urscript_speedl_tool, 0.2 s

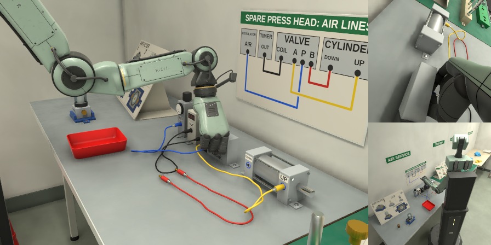R 85 418 918, -7 93 35, 26 36 -90, 0, tips 16 45 127, 25 67 130, 8 54 76, -13 52 67. Base. Camera 455, 0 34 94, 100 0 0

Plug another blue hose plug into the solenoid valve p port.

speedl(in_tool([-0.060, 0.027, -0.001, 0.00, -0.01, 0.03]), a=5)
rq_move(254)
set_thumb([-0.019, -0.040, 0.023])
set_index([-0.010, 0.044, 0.036])
set_middle([0.000, 0.000, 0.000])
set_ring([0.000, 0.000, 0.000])
set_base([0.002, 0.000, 0.01])
